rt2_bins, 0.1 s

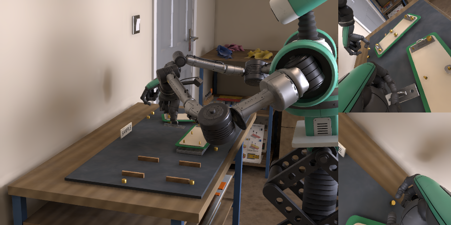R 653 -228 72, -4 0 -100, 98 17 -4, 17, tips 17 24 106, 17 69 108, 6 44 74, -10 40 66, -21 39 60. L 496 31 89, 1 0 -100, -21 98 0, 0, tips 17 -38 106, 20 -50 108, 7 -44 69, -10 -41 61, -22 -40 55. Base. Camera -4 1742 600, 28 -92 -26, -96 -29 1

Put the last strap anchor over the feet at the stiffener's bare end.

0 138 124 122 128 125 118 209 128 128 128 128 128 128 128 128 128 128 128 128 128 128 128 115 139 127 128 128 120 255 128 127 127 128 129 127 128 128 128 128 128 128 128 128 128 128 128 128
